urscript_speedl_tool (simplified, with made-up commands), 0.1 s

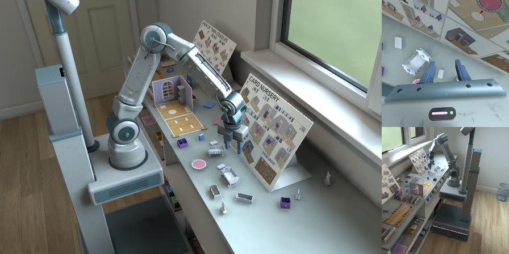R 122 917 1158, 6 99 10, 80 1 -60, 46. Base. Camera 1710, -3 57 82, 100 5 0

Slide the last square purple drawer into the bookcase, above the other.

speedl(in_tool([-0.093, 0.219, -0.012, 0.02, -0.02, -0.28]), a=5)
rq_move(149)
set_base([0.000, 0.000, 0.00])
